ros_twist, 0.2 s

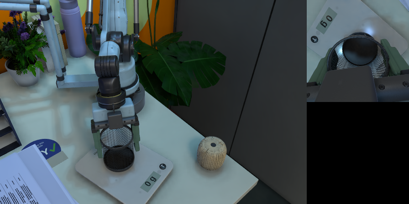R 266 -7 835, 33 5 -94, 14 -99 0, 82. Camera 734 31 1414, -74 8 -67, 10 100 1

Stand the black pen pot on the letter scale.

twist: {linear: {x: 0.000, y: 0.000, z: -0.029}, angular: {x: 0.00, y: 0.00, z: 0.00}}
gripper: {position: 0.078}
